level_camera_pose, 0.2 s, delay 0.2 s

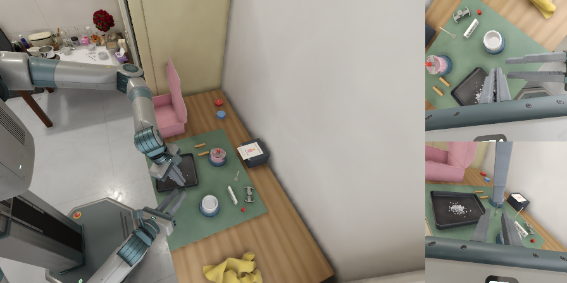R -81 826 355, 45 30 84, 88 -29 -37, 26. L -76 796 394, 34 94 -6, -37 7 -93, 3. Base. Camera 989, 5 80 60, 100 -6 0
R480706339545530584588471463026 L481699349534594494463507407003 B500500500

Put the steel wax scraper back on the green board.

R482708343 L481699349534594494463507407000
